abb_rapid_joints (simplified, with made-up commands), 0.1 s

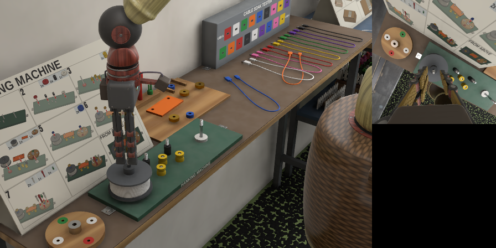R joints -41 22 24 91 0 44 12, 476 391 121, 0 -1 -100, 50 -87 1, 34. Torso joints 254. Base. Camera -178 1136 761, 48 -71 -51, -83 -56 0
MoveAbsJ [-41.4,21.6,23.7,90.8,-0.5,43.6,12.0], v10, fine, tool0;
g_MoveTo 33.8;
Set_torso [254.5];
Set_base [0.0,0.0,0.0];

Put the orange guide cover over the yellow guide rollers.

MoveAbsJ [-39.5,19.9,23.0,91.4,-0.4,45.6,10.2], v150, fine, tool0;
g_MoveTo 66.8;
Set_base [0.1,-0.1,0.0];
